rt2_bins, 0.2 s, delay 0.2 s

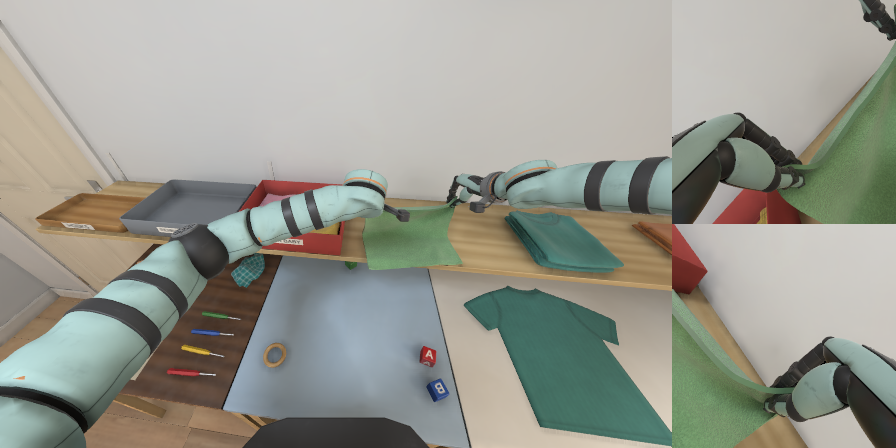R 576 -310 450, 33 7 -94, 92 20 33, 0, tips 12 31 105, 17 42 105, 4 41 106. L 558 -102 451, 36 -11 -93, -90 22 -37, 0, tips 13 -32 106, 19 -43 106, 7 -41 107. Base. Head 0 40. Camera 82 -3 794, 76 0 -65, 0 -100 0

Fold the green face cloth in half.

0 121 128 120 129 125 130 255 128 128 128 128 128 128 128 128 128 120 127 120 128 120 128 255 128 128 128 128 128 128 128 128 128 128 128 128 128 128
